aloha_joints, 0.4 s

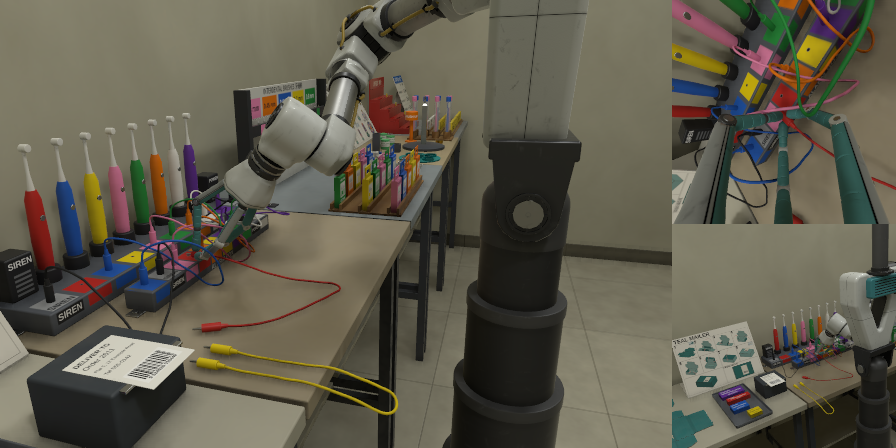R joints 75 43 -125 126 8 -75 -67, 531 -121 59, 64 -1 -76, -76 0 -64, 9, tips 0 -8 199, 11 5 200, -11 4 199. Torso joints 432. Base. Camera 45 644 391, 28 -91 -31, -96 -29 -1
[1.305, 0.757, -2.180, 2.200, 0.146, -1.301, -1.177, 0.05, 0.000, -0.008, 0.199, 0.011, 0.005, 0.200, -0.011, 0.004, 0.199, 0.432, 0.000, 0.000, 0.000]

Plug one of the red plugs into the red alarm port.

[1.299, 0.752, -2.179, 2.180, 0.143, -1.287, -1.176, 0.00, 0.000, -0.009, 0.199, 0.007, 0.005, 0.199, -0.007, 0.003, 0.198, 0.432, 0.000, 0.000, 0.000]
